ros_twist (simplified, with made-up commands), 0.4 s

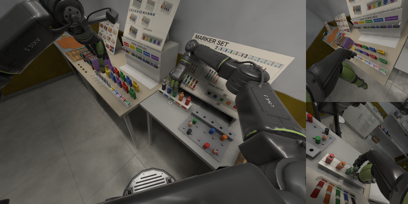R 532 -260 112, 0 0 -100, -54 84 0, 16, tips 15 31 125, 24 62 126, 7 62 125, -10 40 66, -21 39 60. L 555 99 300, 0 0 -100, -100 0 0, 96, tips 15 12 123, 21 -106 124, 4 -106 125, -13 -107 122, -28 -104 102. Base. Camera 101 -17 524, 64 -14 -76, -21 -98 0

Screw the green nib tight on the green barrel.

right_twist: {linear: {x: 0.000, y: -0.001, z: 0.000}, angular: {x: 0.01, y: -0.01, z: -0.36}}
right_gripper: {position: 0.000}
right_thumb: {thumb_x: 0.004, thumb_y: 0.030, thumb_z: -0.011}
right_index: {index_x: -0.002, index_y: -0.009, index_z: -0.005}
right_middle: {middle_x: -0.002, middle_y: -0.008, middle_z: -0.005}
right_ring: {ring_x: 0.000, ring_y: 0.000, ring_z: -0.007}
right_little: {little_x: 0.001, little_y: 0.000, little_z: -0.004}
left_twist: {linear: {x: 0.000, y: 0.000, z: 0.000}, angular: {x: 0.00, y: 0.00, z: 0.00}}
left_gripper: {position: 0.096}
left_thumb: {thumb_x: 0.000, thumb_y: 0.000, thumb_z: 0.000}
left_index: {index_x: 0.000, index_y: 0.000, index_z: 0.000}
left_middle: {middle_x: 0.000, middle_y: 0.000, middle_z: 0.000}
left_ring: {ring_x: 0.000, ring_y: 0.000, ring_z: 0.000}
left_little: {little_x: 0.000, little_y: 0.000, little_z: 0.000}
cmd_vel: {linear: {x: 0.000, y: 0.000}, angular: {z: 0.000}}
